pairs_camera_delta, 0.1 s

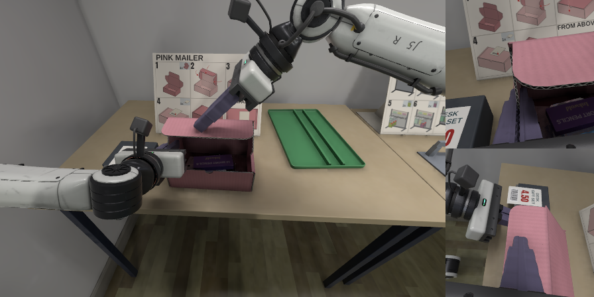R -46 -52 388, -67 51 55, 13 -65 75, 0. L -137 -10 503, 5 -27 96, 100 2 -4, 2. Base. Head 0 40. Camera 424, 0 -77 -64

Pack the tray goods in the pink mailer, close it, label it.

R: position x=+0 y=+17 z=+12 rotation rx=-0.6 ry=+0.1 rz=-0.5 grip=+1 | L: position x=-1 y=-2 z=+1 rotation rx=-0.8 ry=-0.6 rz=-0.1 grip=-2 | base forward=+0 left=+0 turn_left=+0.0
